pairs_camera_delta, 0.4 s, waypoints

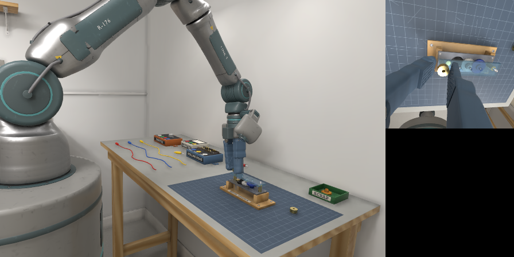R 142 131 843, 2 100 2, 41 1 -91, 25. Base. Camera 344, 4 -98 -17

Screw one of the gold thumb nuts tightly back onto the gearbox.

position x=+0 y=+0 z=+1 rotation rx=+0.3 ry=-6.1 rz=-1.5 grip=-25
